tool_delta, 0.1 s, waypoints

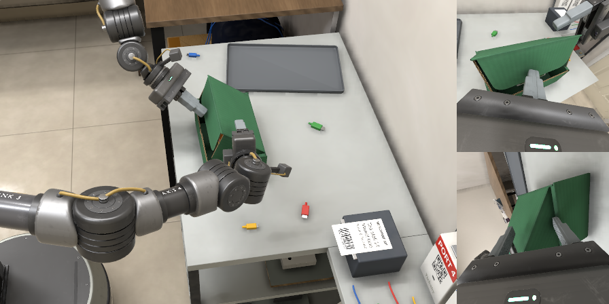R 38 981 828, -7 47 88, 5 88 -46, 78. L -56 986 929, 78 52 -35, -41 0 -91, 0. Base. Camera 1120, 1 78 63, 100 -1 0

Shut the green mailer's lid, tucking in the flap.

R500503504497499501501 L500496502501499500500 B501500500
